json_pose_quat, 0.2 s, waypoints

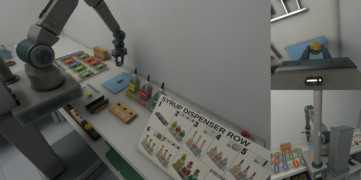R 572 7 111, 1 1 -100, 99 -17 1, 39. Base. Camera -74 -706 648, 59 49 -64, 67 -74 6
{"arm": {"position": [0.572, 0.007, 0.111], "rotation": [0.001, -0.764, -0.645, -0.005], "gripper": 0.039}, "base": [0.000, 0.000, 0.000]}

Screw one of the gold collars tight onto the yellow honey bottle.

{"arm": {"position": [0.557, -0.032, 0.142], "rotation": [-0.001, -0.721, -0.693, -0.001], "gripper": 0.029}}
